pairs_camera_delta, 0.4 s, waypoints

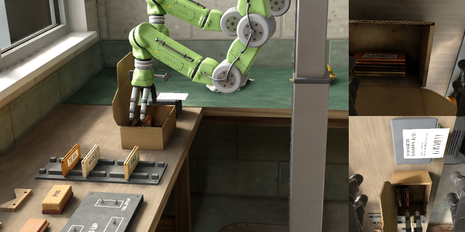R -67 -201 2072, -1 99 10, 98 3 -20, 126, tips 18 -74 147, 18 74 147, -18 74 147, -18 -74 147. L -104 -22 1836, -2 93 37, -20 36 -91, 126, tips 18 83 142, 18 -82 142, -18 -82 142, -18 82 142. Base. Camera 745, -5 -94 -35

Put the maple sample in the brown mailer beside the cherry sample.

R: position x=+0 y=+0 z=+0 rotation rx=+0.1 ry=+0.0 rz=+0.0 ring ring_x=+0 ring_y=+0 ring_z=+0 | L: position x=-32 y=+55 z=-135 rotation rx=-0.4 ry=+0.0 rz=+0.0 thumb thumb_x=+0 thumb_y=+0 thumb_z=+0 index index_x=+0 index_y=+0 index_z=+0 middle middle_x=+0 middle_y=+0 middle_z=+0 ring ring_x=+0 ring_y=+0 ring_z=+1 | base forward=+0 left=+0 turn_left=+0.0
